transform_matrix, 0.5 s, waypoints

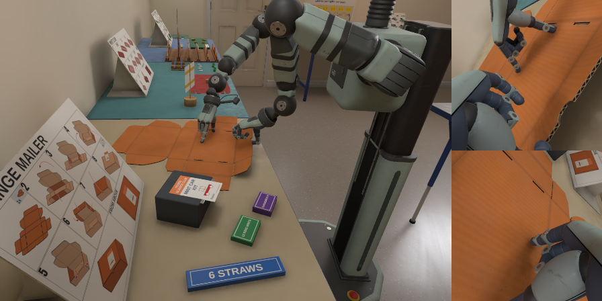R 539 -54 810, 1 0 -100, 35 94 0, 62, tips 12 -11 103, 12 92 103, 5 36 62, -8 33 56. L 403 32 837, 13 -4 -99, -95 27 -13, 31, tips 12 -9 92, 13 -68 91, 5 -37 63, -9 -34 55. Base. Camera 453 936 1318, 1 -87 -50, -100 -4 4
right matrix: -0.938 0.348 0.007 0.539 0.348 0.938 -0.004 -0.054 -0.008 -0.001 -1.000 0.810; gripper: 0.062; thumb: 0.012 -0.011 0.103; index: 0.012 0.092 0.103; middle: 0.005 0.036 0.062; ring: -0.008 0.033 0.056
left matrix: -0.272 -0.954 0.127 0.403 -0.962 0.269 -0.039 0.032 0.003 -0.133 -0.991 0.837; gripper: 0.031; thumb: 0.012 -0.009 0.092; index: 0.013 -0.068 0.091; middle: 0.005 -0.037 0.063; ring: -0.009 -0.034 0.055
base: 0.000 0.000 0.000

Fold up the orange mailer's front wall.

right matrix: -0.939 0.343 0.002 0.536 0.343 0.939 0.010 -0.056 0.001 0.010 -1.000 0.797; gripper: 0.047; thumb: 0.013 0.000 0.106; index: 0.015 0.093 0.102; middle: 0.005 0.036 0.063
left matrix: -0.271 -0.954 0.129 0.418 -0.963 0.268 -0.042 0.030 0.005 -0.135 -0.991 0.852; gripper: 0.026; thumb: 0.012 -0.013 0.089
